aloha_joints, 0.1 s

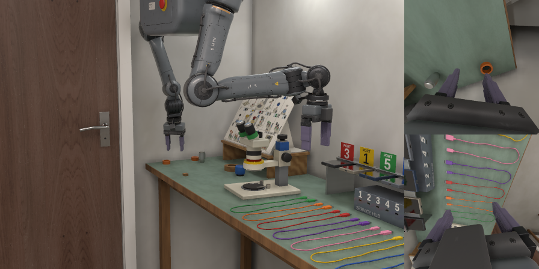R joints -22 -3 20 122 21 -102 35, 269 -380 248, 0 0 -100, -96 -27 0, 94. L joints 45 71 -117 81 -14 -14 149, 245 567 82, 10 14 -98, -75 66 2, 55. Torso joints 701. Base. Camera -783 -1559 528, 48 86 -16, 88 -48 0
[0.787, 1.231, -2.050, 1.415, -0.252, -0.252, 2.598, 0.58, -0.376, -0.057, 0.343, 2.135, 0.365, -1.777, 0.603, 1.00, 0.701, 0.000, 0.000, 0.000]

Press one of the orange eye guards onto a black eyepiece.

[0.704, 1.208, -2.038, 1.318, -0.188, -0.184, 2.689, 0.58, -0.376, -0.056, 0.343, 2.135, 0.365, -1.777, 0.603, 1.00, 0.701, 0.000, 0.000, 0.000]
